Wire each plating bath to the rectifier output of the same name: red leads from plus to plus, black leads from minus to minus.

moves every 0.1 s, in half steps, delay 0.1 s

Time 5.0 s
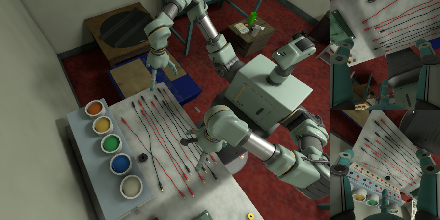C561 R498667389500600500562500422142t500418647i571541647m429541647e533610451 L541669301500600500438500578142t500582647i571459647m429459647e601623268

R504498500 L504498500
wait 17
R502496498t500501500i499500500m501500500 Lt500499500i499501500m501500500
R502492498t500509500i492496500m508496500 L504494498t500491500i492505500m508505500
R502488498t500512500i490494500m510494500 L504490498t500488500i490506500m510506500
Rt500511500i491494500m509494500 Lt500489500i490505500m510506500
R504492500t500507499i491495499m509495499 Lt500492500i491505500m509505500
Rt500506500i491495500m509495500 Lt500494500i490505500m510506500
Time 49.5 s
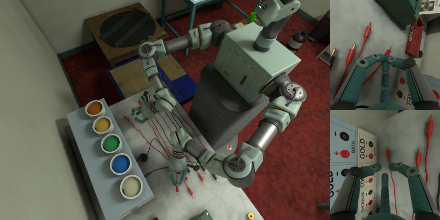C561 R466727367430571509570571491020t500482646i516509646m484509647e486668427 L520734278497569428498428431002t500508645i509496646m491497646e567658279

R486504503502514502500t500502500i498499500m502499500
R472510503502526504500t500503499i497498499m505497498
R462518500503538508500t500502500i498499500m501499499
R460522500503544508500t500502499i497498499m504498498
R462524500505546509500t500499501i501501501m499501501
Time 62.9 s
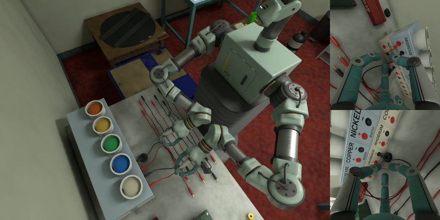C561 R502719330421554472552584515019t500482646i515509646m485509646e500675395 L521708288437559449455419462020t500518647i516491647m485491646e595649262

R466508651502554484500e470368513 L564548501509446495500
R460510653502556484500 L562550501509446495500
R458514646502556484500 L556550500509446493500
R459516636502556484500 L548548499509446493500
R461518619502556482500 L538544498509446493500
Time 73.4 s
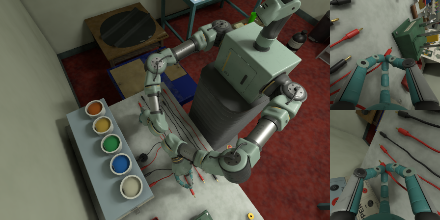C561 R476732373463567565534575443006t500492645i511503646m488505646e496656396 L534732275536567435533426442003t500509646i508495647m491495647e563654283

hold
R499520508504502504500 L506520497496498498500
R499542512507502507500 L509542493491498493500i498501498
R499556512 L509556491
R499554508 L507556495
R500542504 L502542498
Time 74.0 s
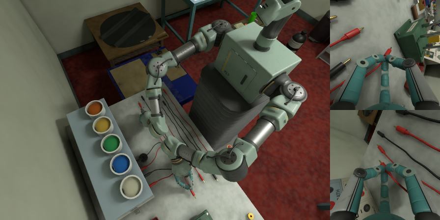C561 R475738375462564567531577444006t500492645i511503646m488505646e497660395 L535738274539564433531423445003t500509646i508495647m492495647e562658284

R502530504 L502530502t500505500i502499499m499497499
Rt500498500i497501499m503500498 Lt500509500i507496499m494495499
Rt500494501i501504500m499502500 L502506502i507495499m493494499
Rt500491502i504505501m497504501 Li506496500m493496500
Ri504505501m497503501 Li503498501m496499501
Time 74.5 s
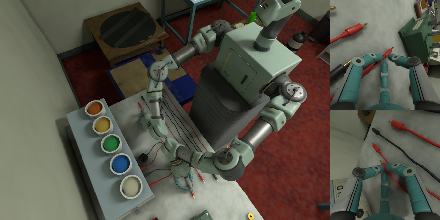C561 R475743375462563567531577445011t500488645i512506646m487506646e498666394 L535743274539563433531422445017t500517646i514492645m487491645e562664286

R502498500i504504501 Li501500501
L502496502m500501501
R504490500i504504501 L502490502
R504482502 L502480502
R502470502i503504502 L502468502
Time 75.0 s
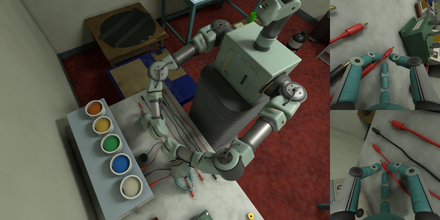C561 R475742375462563567531577445019t500482647i515508646m485509647e498666394 L535743274539563433531422445020t500518646i516491646m485491647e562664286

R500462502i501502501 L502460502
R502468502i499499500 L502466502
R502478502
hold
hold
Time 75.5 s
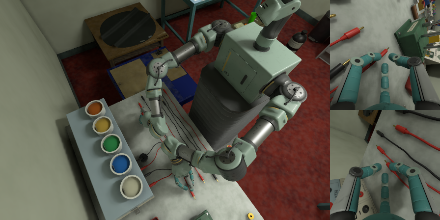C561 R475738375462564567531577445020t500482647i517510647m485509647e497661394 L535738274539563433531423445020t500518646i516491646m485491647e562659285

hold
R505502494t500501500m501499500e507518491 L507502495498504500500t500498500i498501500m501501500
R507508489502500500500t500504499i495497498m505497498e511528487 L511510491498508502500t500497499i496502499m504503498
R510516485t500501500i498498500m501499500e516534484 L513516489498510502500t500498500i498501500m501501500
R509522489i499499500 L511522491500510502500t500498499i497501499m503502499
R507524495 L507524495500508500500t500501501i501499501m499499501
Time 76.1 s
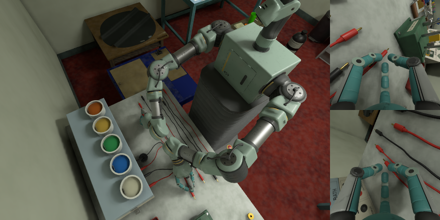C561 R476739373462563568531578445015t500484646i514508646m487507646e498663393 L536739273536563431530422445015t500516646i514492646m487492646e563660284

R502526498 L504526498t500500501i501500501
R502524502 L502522502m499499501
R502516502 L502516504
R502508502
Rm500501500 L502504502i499499500
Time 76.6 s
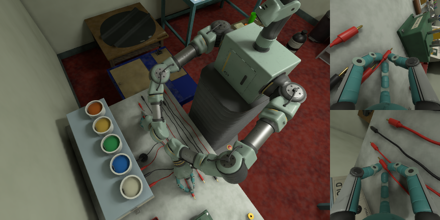C561 R476743372462563568531578445016t500484647i514506646m486507647e500668392 L536743272534563430528422444015t500516647i515493647m487493646e564664283

Rm500502500 Li499498500
Ri500503501 Li499497500
Ri500504501m500503500 Lm499497500
Rt500504500i496502501m504501501 Lt500495500i496499501m503500501
Rt500505500i496500501m504500501 Lt500494500i495500501m504500501
Rt500505500i495500500 Li495500500
Rt500502499i496501499m503500499 Lt500497499i496500499m503500499
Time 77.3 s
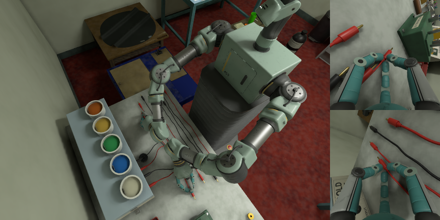C561 R476743372462563568531578445011t500487647i513505647m488505647e500668392 L536744272534563430528422444009t500512647i512495647m488495647e564665284

Rt500505498i492499497m507498497 Lt500499500i497499500m503500500
hold
Li497499500m503499500
hold
Lt500499499i497498499
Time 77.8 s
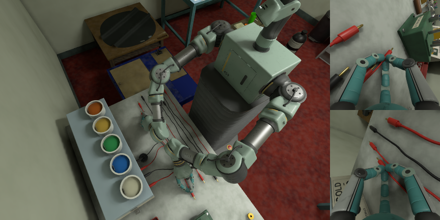C561 R476744372462563568531578445003t500491646i510503646m492504646e500668392 L536744272534563430528422444005t500510647i510496647m490496647e564665284

R500496504 L502496502i496498499m503498499
R500494504 L502494502
R500488504 L502488502t500499499m504498499
R502484502 L502482502i496498499
R502470500498500500500 L502470504
R504458498496500500500t500502499 L502456504502500502500t500501501
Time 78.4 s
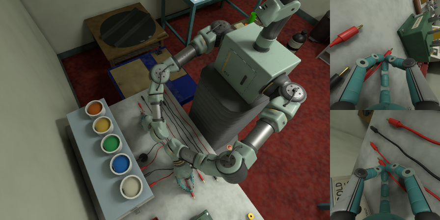C561 R476743372462563568531578445002t500492645i510503646m492504646e500667392 L536743272534563430528422444004t500509646i509494647m491494647e564664283

R504438496494500497500m505498498 L499438508506500505500i496500498m504500498e512460483
R507428495492500495500 L499430512510500505500i495501498m505501498
R507440495492500495500 L497440510
Ri494499498 L499462508
Li495502498m505502498
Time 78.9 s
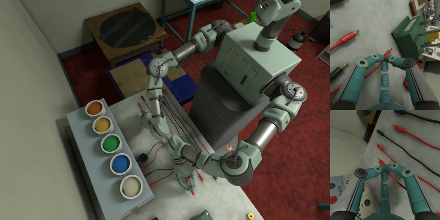C561 R477733371463566566533575443002t500492645i510503646m492504646e498658393 L536734273533566433530425441005t500510647i509494647m491494647e566656281

hold
hold
Li494502497m506502497
R502494502500498502500 L502494502500502500500
R504488502500488502500 L502486504498512500500
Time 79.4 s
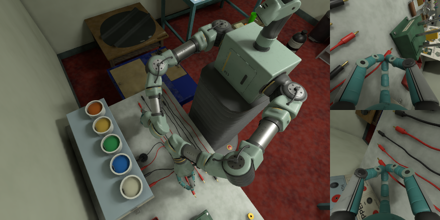C561 R477732371463567565533574442002t500492645i509503646m492504646e497657394 L535732274533567433530425440004t500510647i509495647m491495647e566654280

R504480502500476502500 L501478506498524502500
R506476503500464502500 L499472512496538502500
R508474503502456502500 L498468518494546503500
R510472503502450504500 L493466525494552501500i493501497
R510470505502448504500e480488538 L488464533494554501500
